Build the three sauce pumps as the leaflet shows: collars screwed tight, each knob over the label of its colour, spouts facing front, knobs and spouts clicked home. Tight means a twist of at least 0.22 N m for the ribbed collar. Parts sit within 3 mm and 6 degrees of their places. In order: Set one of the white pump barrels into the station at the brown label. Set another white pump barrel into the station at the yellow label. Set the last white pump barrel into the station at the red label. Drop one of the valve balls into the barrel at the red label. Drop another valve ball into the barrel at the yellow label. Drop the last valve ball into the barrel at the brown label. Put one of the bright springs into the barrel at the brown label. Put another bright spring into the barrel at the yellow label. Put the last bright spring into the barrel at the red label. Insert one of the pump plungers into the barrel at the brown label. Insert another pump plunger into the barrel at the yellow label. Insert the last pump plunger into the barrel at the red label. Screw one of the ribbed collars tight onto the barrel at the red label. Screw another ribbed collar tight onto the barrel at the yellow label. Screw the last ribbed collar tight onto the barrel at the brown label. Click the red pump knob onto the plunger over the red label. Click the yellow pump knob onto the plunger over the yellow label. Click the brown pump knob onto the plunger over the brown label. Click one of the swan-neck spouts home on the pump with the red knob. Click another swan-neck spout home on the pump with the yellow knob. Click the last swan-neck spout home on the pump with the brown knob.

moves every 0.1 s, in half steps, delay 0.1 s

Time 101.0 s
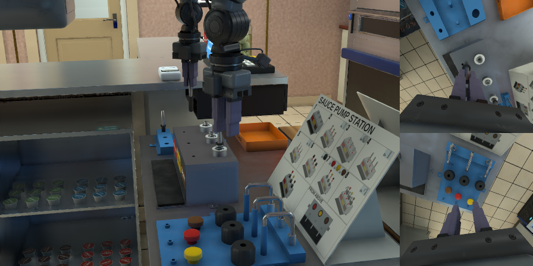C518 R510575480500600500562500422029e462484431 L491576603500600500590500457011e465478665

L546486407500518500500e538468401
L547488412500516500500e530482405
L539508424498514499500
L530532440499512498500
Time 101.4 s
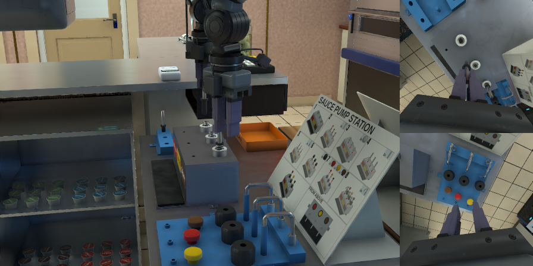C518 R511575480500600500562500422029e462484431 L502573583499600501584501445011e474474644

L518542466
L508540488
L502524499
L500508500500500500500
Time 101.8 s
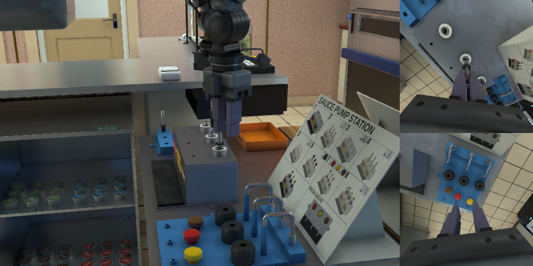C518 R511575480500600500562500422029e462484431 L506581575500600500580500441011e477480634

hold
hold
L497506503
L494514505498500501500
